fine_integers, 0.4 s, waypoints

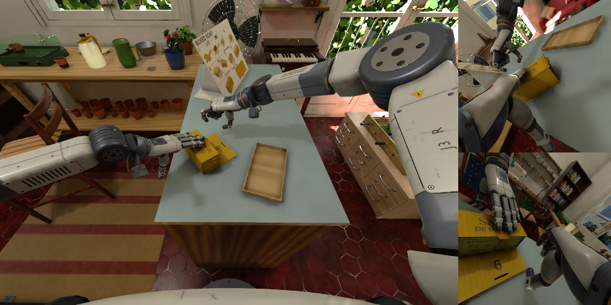R 637 54 922, 5 34 -94, 15 93 34, 36, tips 15 12 111, 15 81 113, 6 44 74, -10 40 66, -21 39 60. L 488 165 881, 13 -15 -98, -64 75 -19, 96, tips 17 31 114, 27 -145 96, 4 -157 98, -18 -146 97, -39 -126 82. Base. Head 0 49. Camera 128 0 1342, 66 0 -75, 0 -100 0
63660,5400,92249,2421,30594,5443,3594,1510,1166,11140,1528,8148,11260,625,4373,7434,-970,4003,6599,-2140,3896,5962,48825,16460,88051,-10567,28710,-2809,9600,1720,3118,11401,2672,-14455,9556,416,-15678,9813,-1764,-14569,9670,-3902,-12584,8192,0,0,0,10,8493

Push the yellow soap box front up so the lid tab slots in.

64395,4494,88161,2433,30598,5428,3620,1542,1186,11130,1513,8180,11245,626,4322,7368,-973,4009,6573,-2120,3898,5973,48722,16553,87719,-10623,28844,-2580,9593,1715,3053,11474,2683,-14159,9923,529,-15413,10151,-1707,-14555,9704,-3945,-12664,8062,1,-6,0,13,8493
